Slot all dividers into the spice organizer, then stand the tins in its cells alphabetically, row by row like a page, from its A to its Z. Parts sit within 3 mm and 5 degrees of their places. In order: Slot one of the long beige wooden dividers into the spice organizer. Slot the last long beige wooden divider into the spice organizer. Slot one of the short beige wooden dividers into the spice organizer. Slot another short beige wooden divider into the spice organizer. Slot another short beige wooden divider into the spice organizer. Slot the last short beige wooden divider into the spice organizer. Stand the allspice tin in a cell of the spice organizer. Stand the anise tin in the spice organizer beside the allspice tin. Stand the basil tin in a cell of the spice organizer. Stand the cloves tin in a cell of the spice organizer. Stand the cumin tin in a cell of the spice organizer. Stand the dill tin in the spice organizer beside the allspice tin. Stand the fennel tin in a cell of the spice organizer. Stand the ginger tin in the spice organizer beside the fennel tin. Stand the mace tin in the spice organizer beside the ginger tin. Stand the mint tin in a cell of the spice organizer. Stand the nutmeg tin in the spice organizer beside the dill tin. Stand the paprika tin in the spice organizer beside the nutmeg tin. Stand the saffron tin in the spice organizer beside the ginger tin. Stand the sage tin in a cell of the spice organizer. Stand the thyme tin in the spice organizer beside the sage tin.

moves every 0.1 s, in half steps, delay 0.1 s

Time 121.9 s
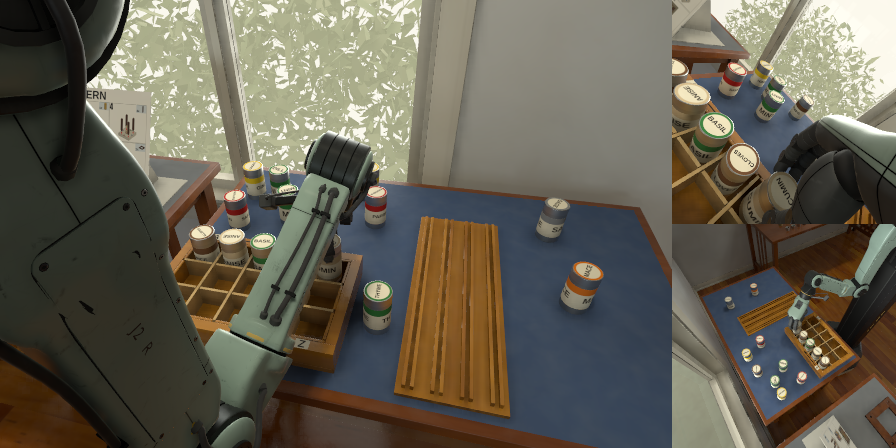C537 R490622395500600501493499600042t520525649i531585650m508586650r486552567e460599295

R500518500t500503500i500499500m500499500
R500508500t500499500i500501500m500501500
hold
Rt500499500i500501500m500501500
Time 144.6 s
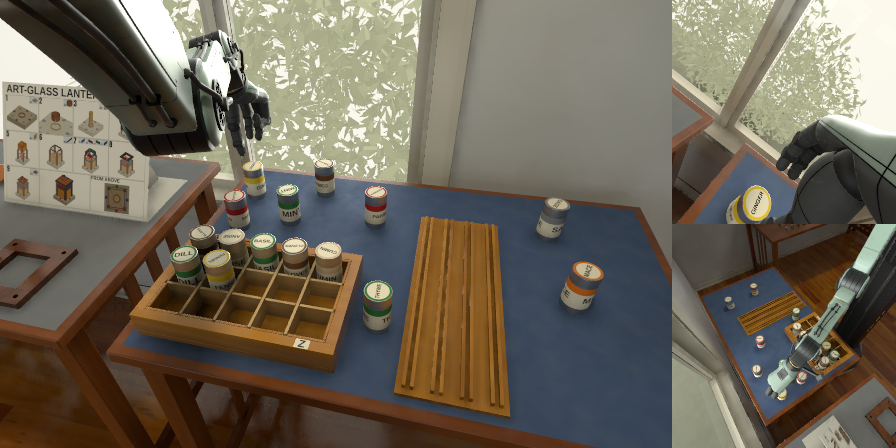C537 R441611477500600499520501598058t519518648i531595650m508595650r486548580e451543362

hold
hold
hold
R499504499
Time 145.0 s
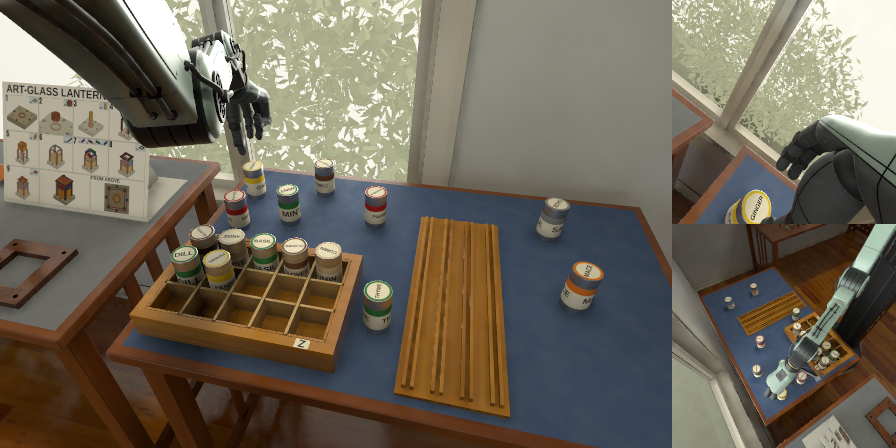C537 R441611478500600500519500598058t519518648i531595650m508595650r486548580e451541363

R499518499e499518499
R500534500e500536500
R500542500e500544500
R500538503e500542500
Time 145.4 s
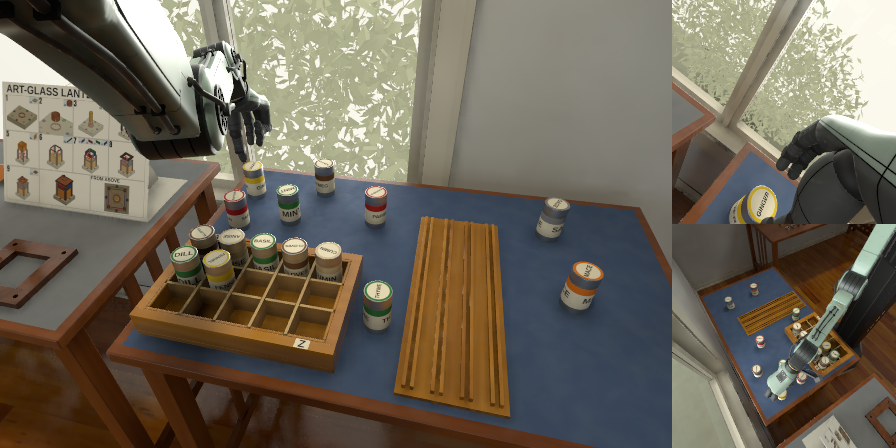C537 R441615478500600500519500598058t519518648i531595650m508595650r486548580e451545363

R500526500e500530500
hold
hold
hold
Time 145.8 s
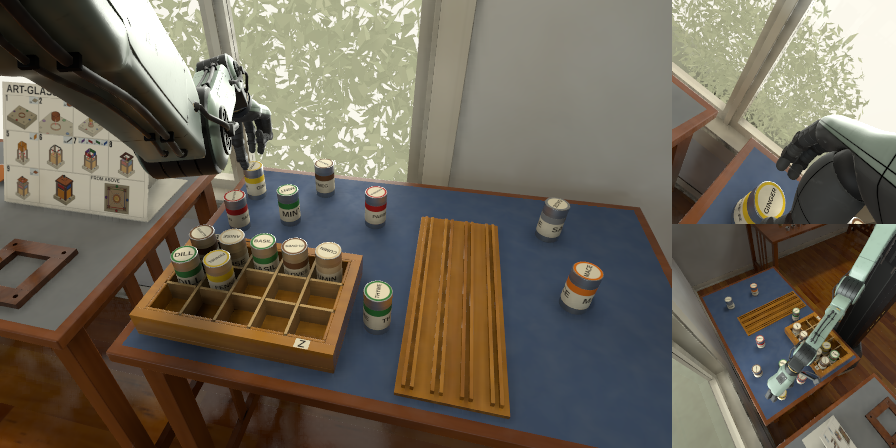C537 R441621478500600500519500598058t519518648i531595650m508595650r486548580e451551363

R500502500
hold
R500504500
R500514500
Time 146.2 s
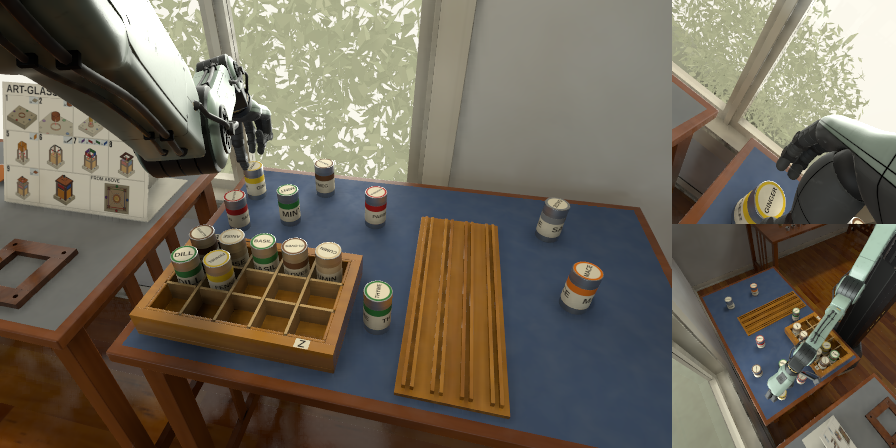C537 R441621478500600500519500598058t519518648i531595650m508595650r486548580e451551363

R500526500t500503500i500498500m500497500
R501532501t500505500i500495500m500495500
R501532501m500495500
R500524500t500504500i500495500m500495500
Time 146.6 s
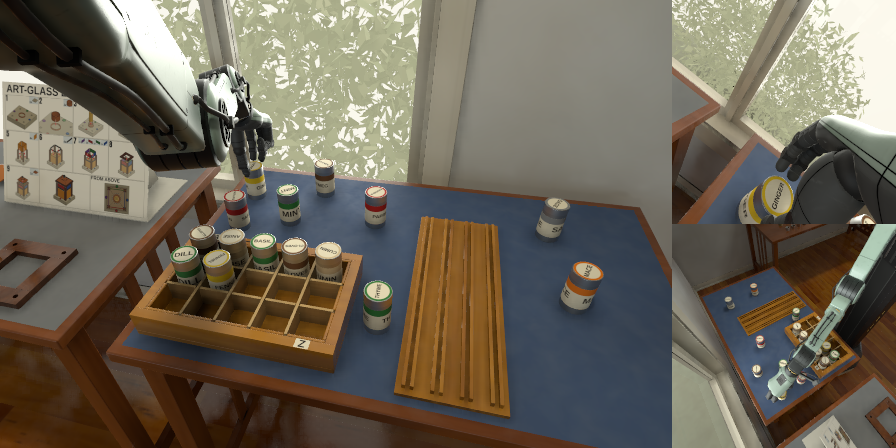C537 R441627478500600500519500598051t520521648i531591650m508591650r486548580e451550365

R499514499t500504500i500495500m500495500
Ri500495500m500495500
Rt500499500i500496500m500498500
Rt500502500i500500499
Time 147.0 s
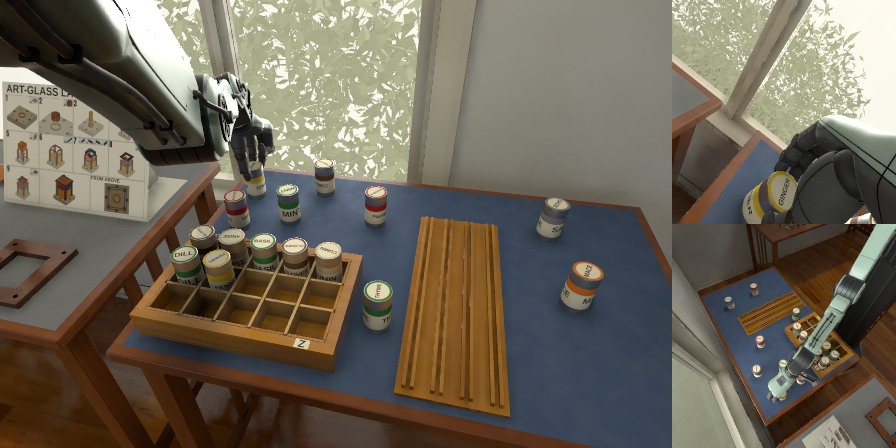C537 R441630478500600500519500598044t520523649i531586650m508586650r486548580e450548366

Rt500507499i500499500m500497499r500500498
Rt501511498i500498499m500496498r500500496
R501500499i499496499m500495498
R501496499t500510498i499495499m500494498r500500496
R501486501t500510499r500500497
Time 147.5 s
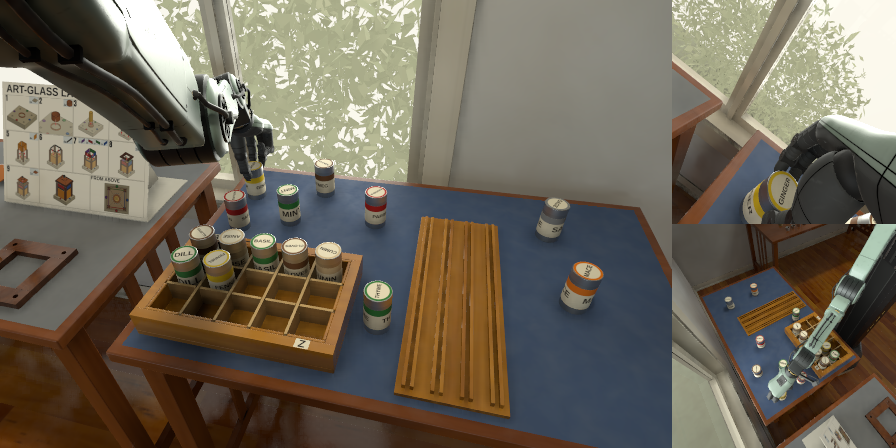C537 R441630478500600500519500598043t520525648i531586649m508586650r486548576e450549366

R500470500r500500497
R501450496500502500500r500501497
R502436486500506500500
R505432474500510500500r500501497
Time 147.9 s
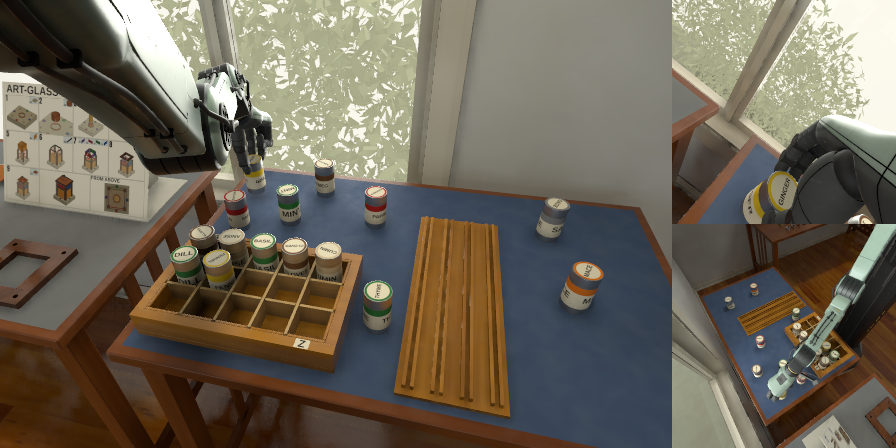C537 R441623478500600500520500598042t520524649i530586649m508586650r486549573e451551363

R509438459500516500500
R513446443500520500500r500501497
R515454432499522499500
R517460422497524500500
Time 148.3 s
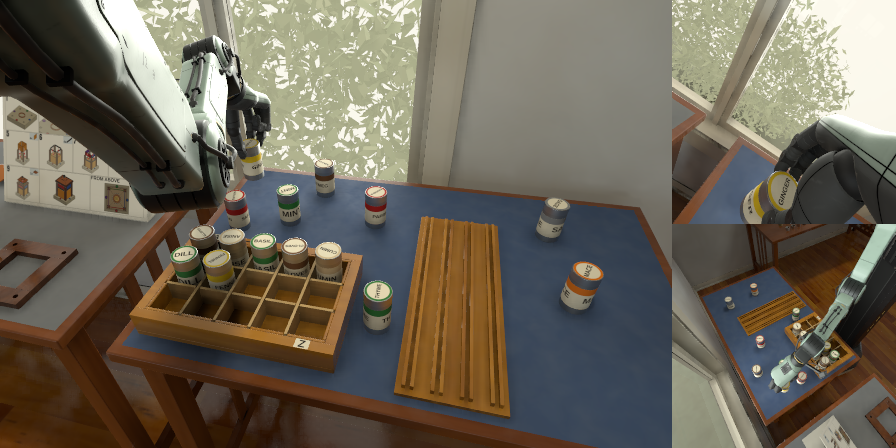C537 R443610470500600501531499595042t520524649i530586649m508586650r486550569e451559354

R519464410497526500500r500501499
R519470402497526500500
R517476401497528500500
R517482398499528499500
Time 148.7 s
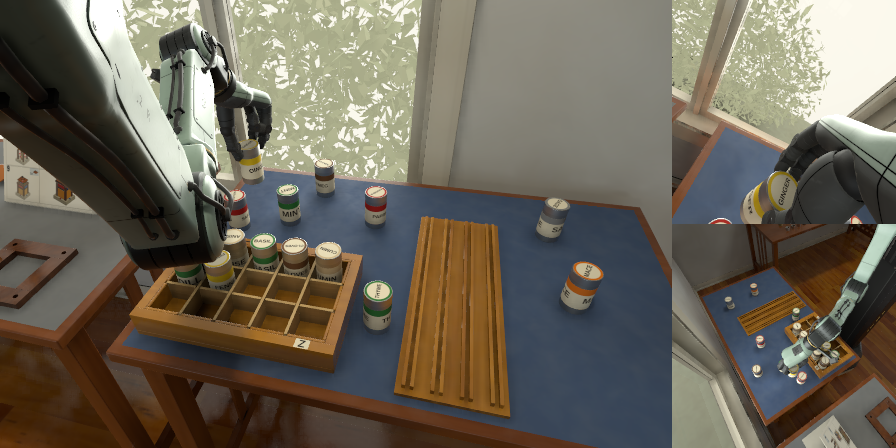C537 R447601450499600501548499588042t520524649i530586649m508586650r486551568e451568339

R517486398499528499500
R516488396496528499500
R515490398496528499500
R515492398497528500500
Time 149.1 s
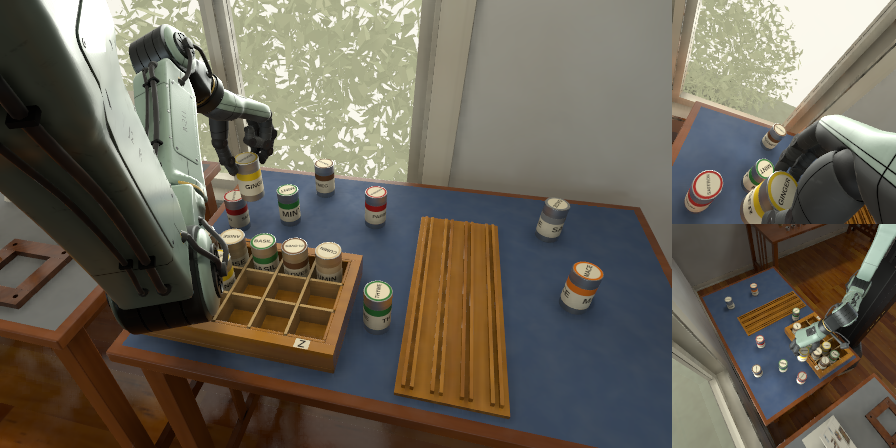C537 R451598428500600501565499576042t520524649i530586649m508586650r486551568e452574324

R513494396497528500500
R510500396497526500500
R512508398497526500500
R511524408497526500500
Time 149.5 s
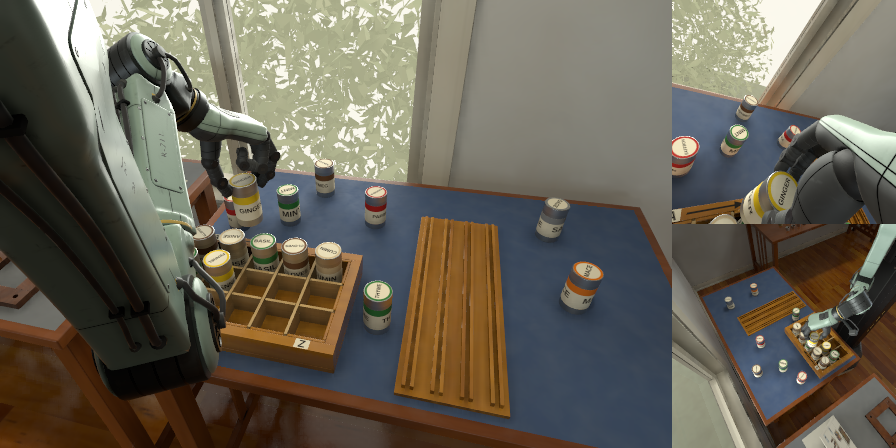C537 R453596405500600501579500561042t520524649i530586649m508586650r486551568e455578309

R508542425497524500500
R506558448497518500500
R502566472499510499500
R501558487499506499500
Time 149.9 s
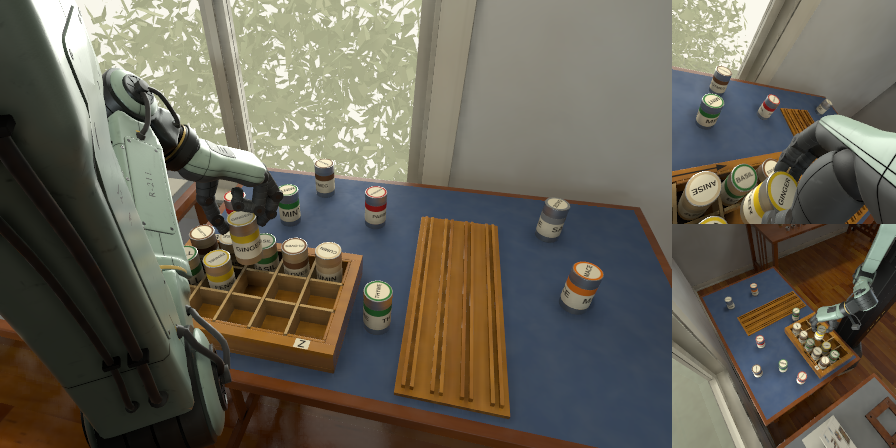C537 R455605389499600501589500546042t520524649i530586649m508586650r486551568e459579295

R501540496
R499522499
R500508500
hold
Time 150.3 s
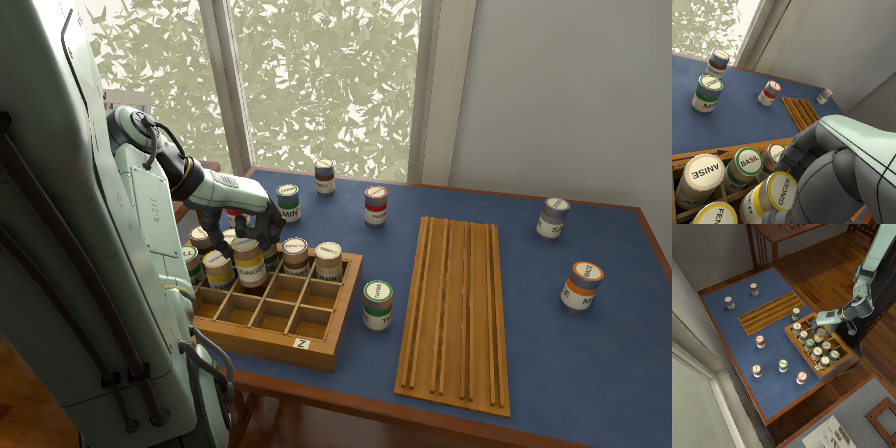C537 R455614387500600500590500544042t520524649i530586649m508586650r486551568e460579292

hold
R500500500
R500510500
R500524500499500501500
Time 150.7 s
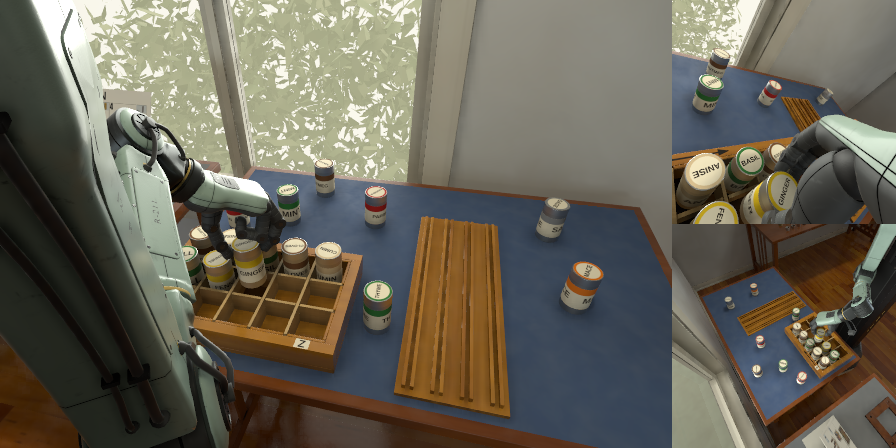C537 R455614387500600500590500544042t520524649i530586649m508586650r486551568e460579292

R500538500
R499544501
R499540499
R499530499t500508499i500497500m500496499
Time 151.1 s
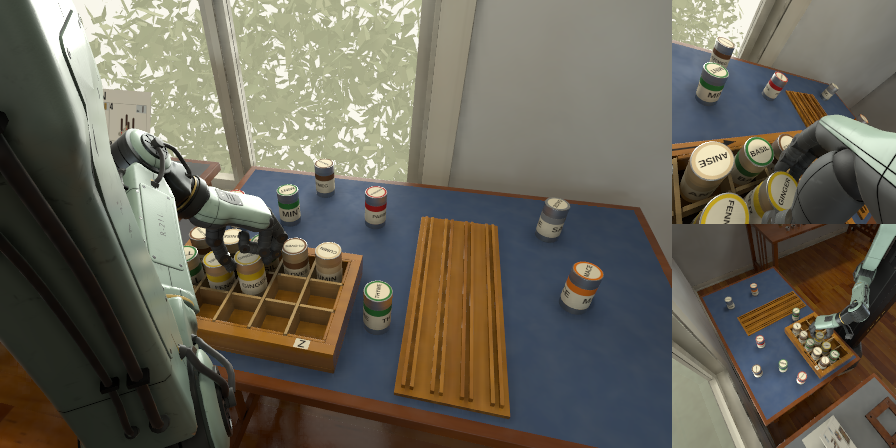C537 R455623387499600500590501544042t520524649i530586649m508586650r486551568e460579291

R500518500t500503500i500499500m500499500
R501508499t500499500i500501500m500501500
hold
R500500500t500499500i500501500m500501500
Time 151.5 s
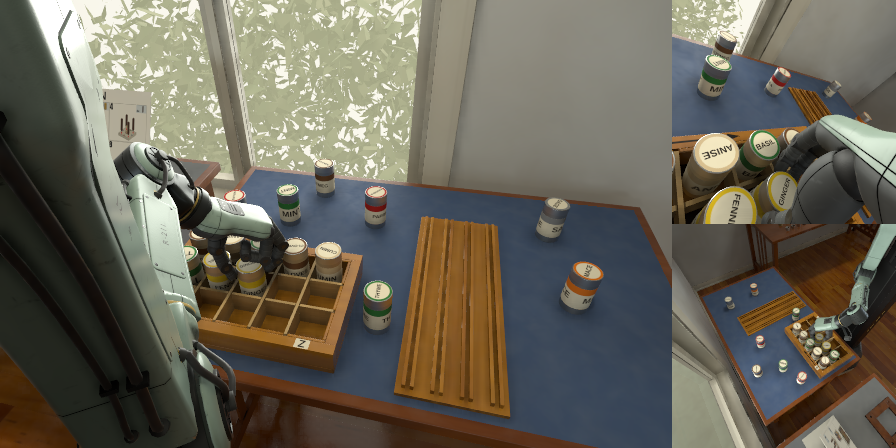C537 R455627387499600500590501544044t519523649i531586650m508587650r486551568e461579290

Rt500499500i500501500m500501500
Rt500497500i500503500m500503500
hold
R500498500t500499500r500499503
R500488500m500501500r500499506
R501474501t500499500i500502500m500502500r500499506
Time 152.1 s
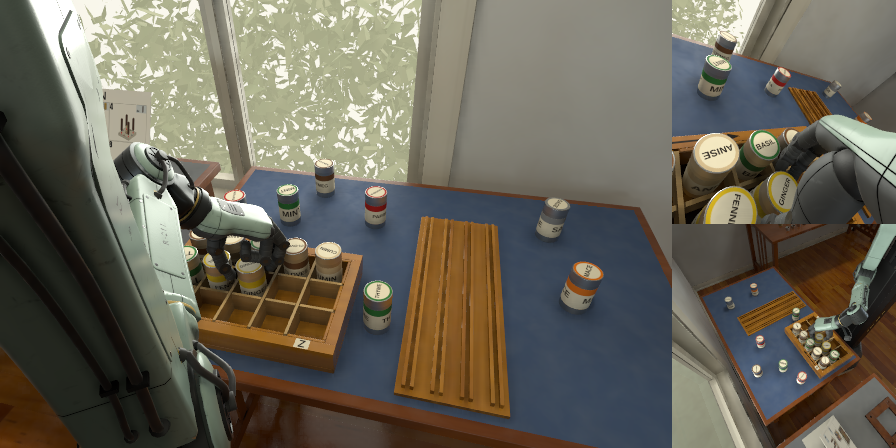C537 R455627387499600500590501544051t519520649i531590650m509590650r486551568e461579290

R508462500t500497500i500504500m500504500r500499507
R518456498r500499506
R544462498r500499505
R571472498i500501500
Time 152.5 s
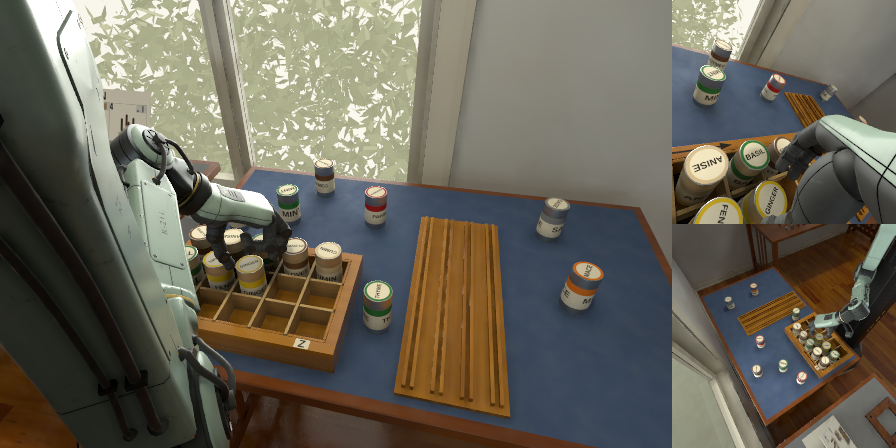C537 R456620387499600500590501544055t519519649i531593650m509593650r486550576e461579290

R590482498
R602488498
R607494497501502499500
R609498496
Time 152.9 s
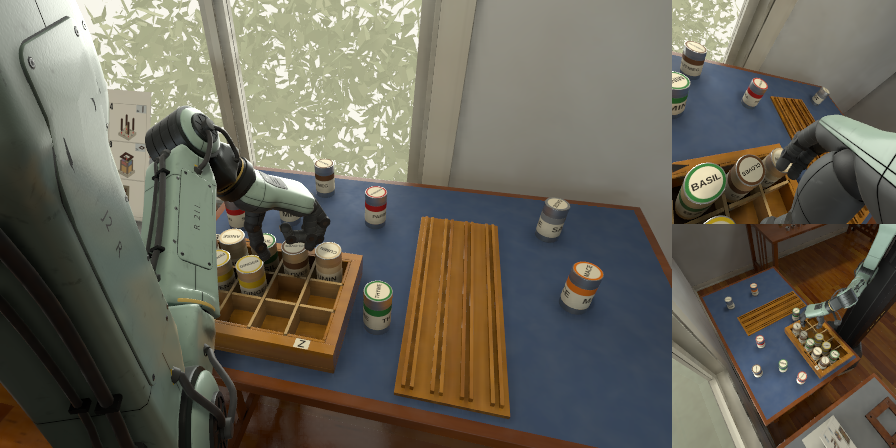C537 R476614387498600499590502544057t519518649i531594650m509595650r486549579e460579287

R609502496500502497500
R609502496
R610502497
R610502497
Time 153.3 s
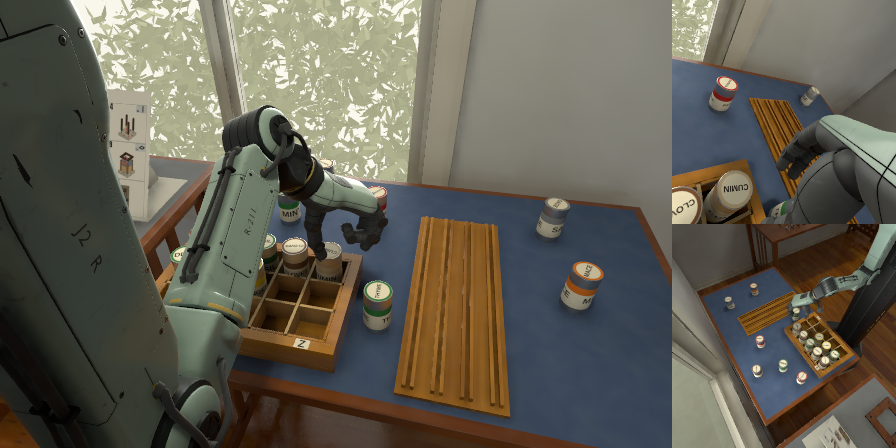C537 R499614386498600499590502543058t519518649i531594650m509595650r486549579e458579288

R610502497501502496500
R607502497
R607502497501502499500
R609502499
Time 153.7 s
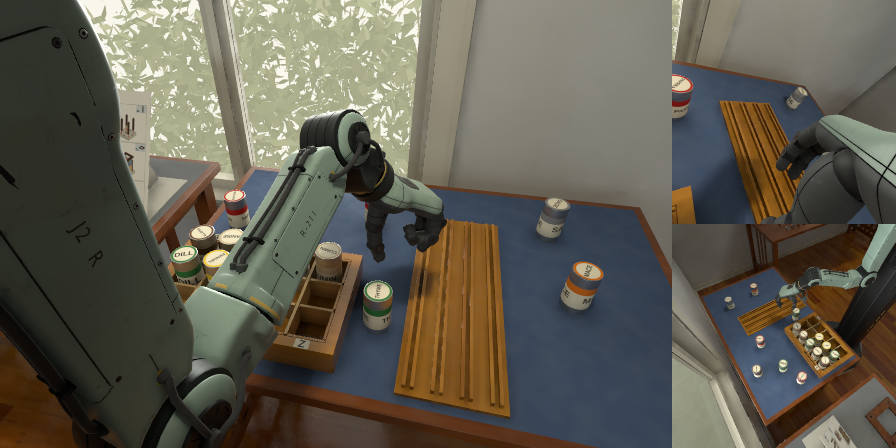C537 R524615385499600500590501543058t519518649i531594650m509595650r486549579e460579294

R609502499
R609502499500502497500
R609504499
R610504497
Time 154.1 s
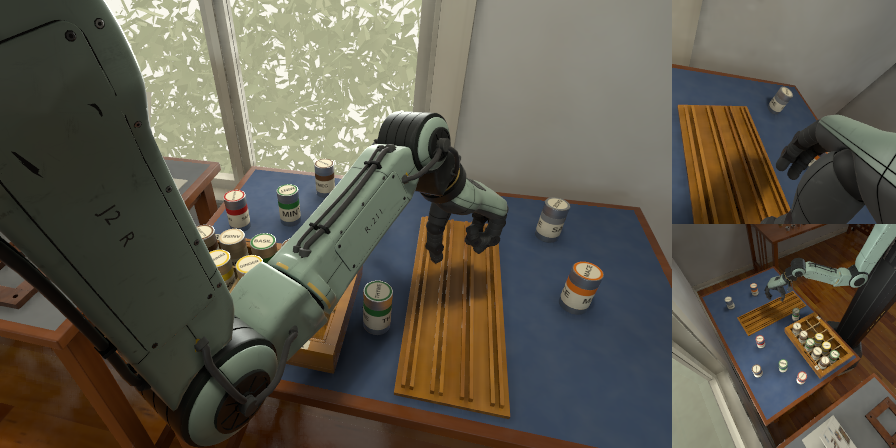C537 R547615384499600500591501542058t519518649i531594650m509595650r486549579e468578304

R610504497
R609502499
R609502499501502499500
R607504497
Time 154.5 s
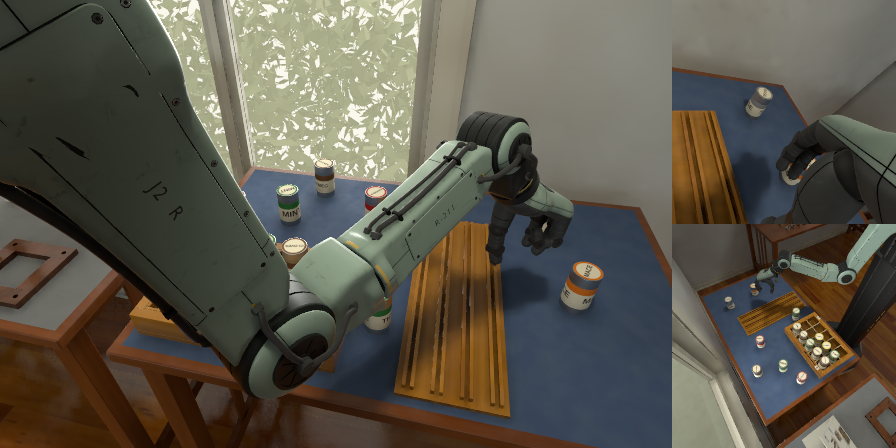C537 R571616383499600500591501542058t519518649i531594650m509595650r486549579e482575312

R603506499500502497500
R598508499
R578508500
R555510500
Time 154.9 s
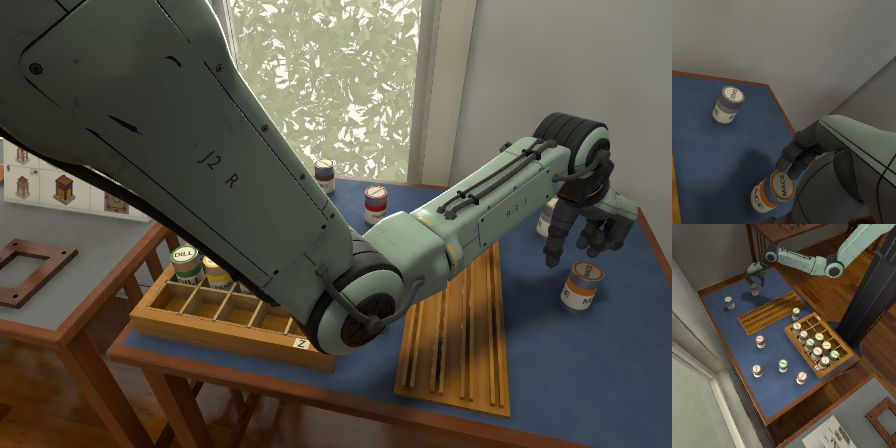C537 R594617383499600500591501541058t519518649i531594650m509595650r486549579e498568319

R530514501
R511518503
R501514501
hold
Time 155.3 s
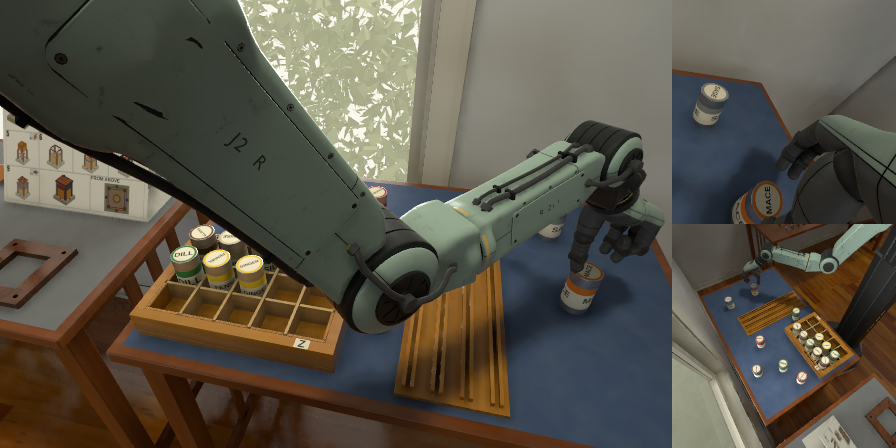C537 R602620382499600500591501541058t519518649i531594650m509595650r486549579e504565321

R499500501
hold
hold
hold
R499512501
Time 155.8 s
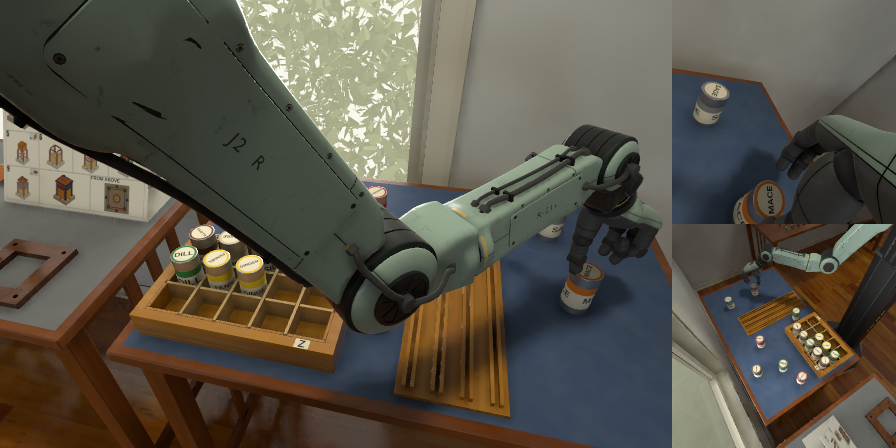C537 R602621383500600500591500540058t519518649i531594650m509595650r486549579e504565321

R499524501t500502500i500499500m500498500
R499530501t500505500i500495500m500495500
R500532500t500505500m500495500
R500526500t500505500i500496500m500495500
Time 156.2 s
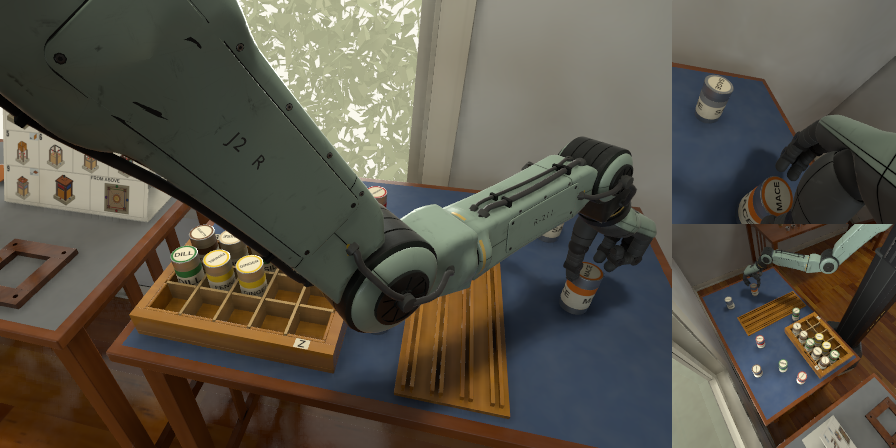C537 R602626383500600500591500540052t519520649i531591650m509591650r486549579e504565321

R500514500t500504500i500496500m500495500
R500506500t500504500i500496500m500495500
Rt500499500i500496500m500495500
Ri500496501m499500500
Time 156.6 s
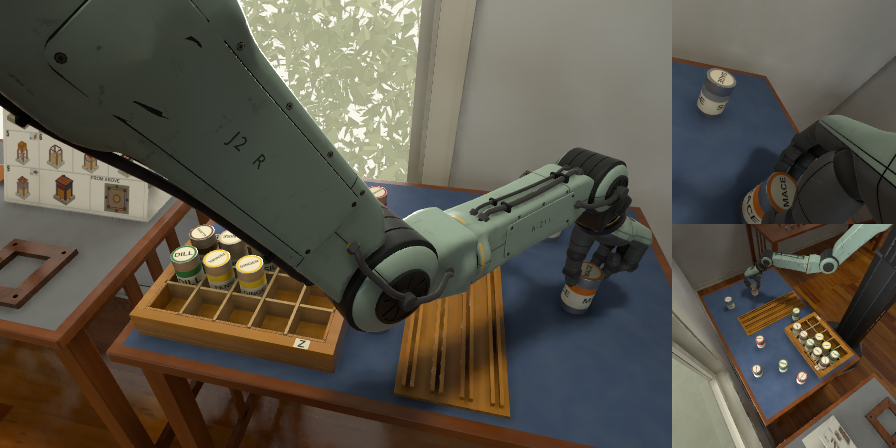C537 R602629383500600500591500540044t519524649i531587650m509587650r486549579e504565321

Rt500504499i499500500m500498499
Rt501510499i500500499m500498499r500500498
Rt501513498i500498499m500495499r500500496
R499498499i500496499
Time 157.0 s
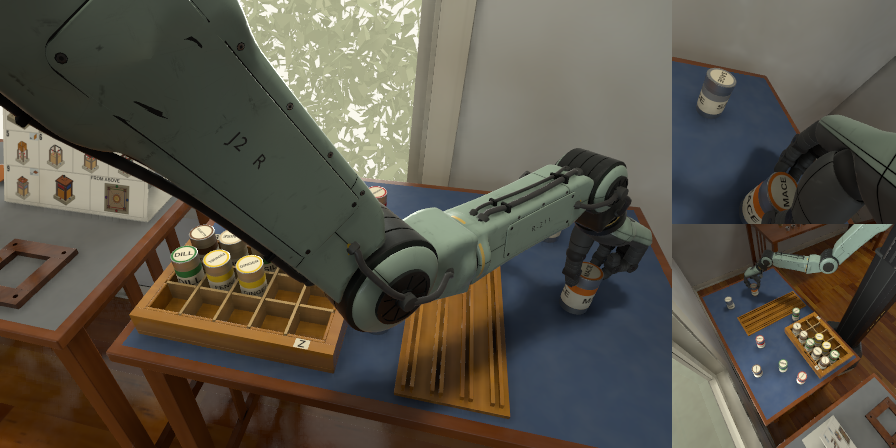C537 R602629383500600500591500540043t520525649i531587650m508586650r486549578e504565321

R497488500i499495499m500493498r500500497
R493476502r500500497
R475462501r500500497
R450456500t500510498r500501497
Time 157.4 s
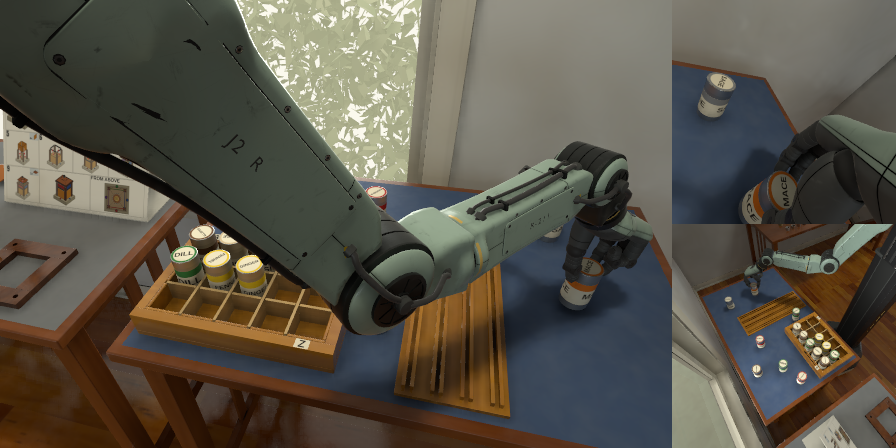C537 R601626383500600500591500540042t520525649i531586650m508586650r486549574e503565321

R426456499r500501497
R408460498
R398464500r500501497
R398468500
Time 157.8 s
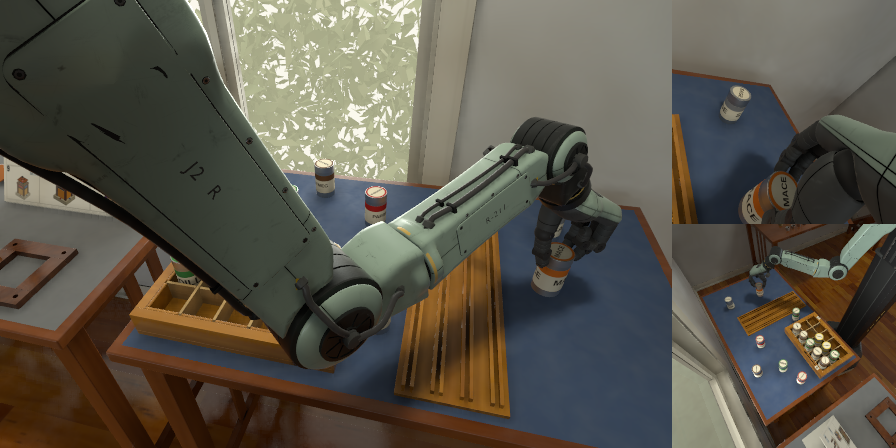C537 R584617382501600500592499540042t520525648i531586649m508586650r486550570e491572316

R398472500
R395476500t499510498r500501498
R394478501
R395478500
